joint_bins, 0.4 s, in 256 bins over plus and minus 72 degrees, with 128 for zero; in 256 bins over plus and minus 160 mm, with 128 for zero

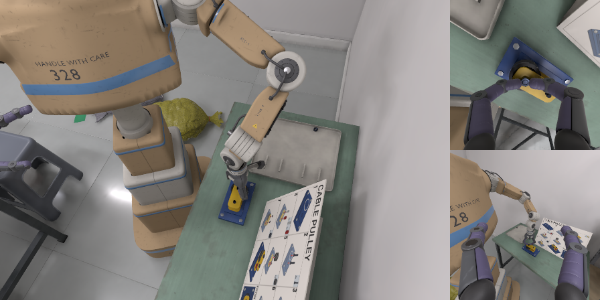R joints 37 47 -12 121 -61 39 159, 301 -116 522, -13 99 -7, 99 13 0, 126, tips 0 -74 146, 0 74 147. L joints 62 45 -105 96 -57 -23 -37, 301 316 53, 0 0 -100, 99 11 0, 11, tips 0 14 129, 0 -13 130. Torso joints 624. Base. Camera 735 254 993, -54 4 -84, 20 98 -8

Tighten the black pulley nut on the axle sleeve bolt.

128 128 128 128 128 128 128 255 128 128 128 128 128 128 132 127 121 128 131 130 86 0 128 126 127 128 131 126 128 128 128 128
